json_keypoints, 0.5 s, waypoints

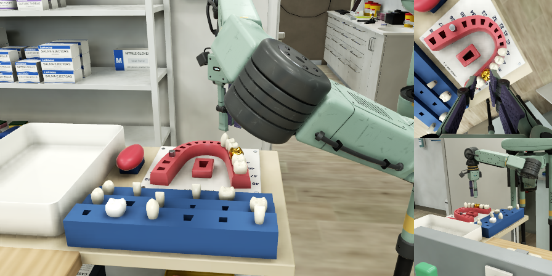R 516 -258 122, 0 -1 -100, -78 -63 0, 25. Base. Camera 684 502 402, -14 -91 -38, -99 16 -1
{"arm": {"points": [515.4, -257.0, 241.5, 533.5, -243.7, 121.5, 498.5, -272.0, 121.5]}, "base": [0.0, 0.0, 0.000]}

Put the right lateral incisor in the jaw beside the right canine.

{"arm": {"points": [526.1, -63.7, 239.6, 536.3, -43.6, 119.6, 514.8, -83.1, 119.6]}, "base": [-0.1, 0.0, 0.000]}
